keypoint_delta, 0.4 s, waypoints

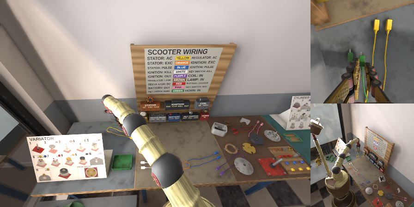R -281 817 660, 20 98 -4, -18 -1 -98, 11. Base. Camera 863, 0 65 76, 100 -1 0

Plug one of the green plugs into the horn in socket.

R501355479498499497508499519 B500500500
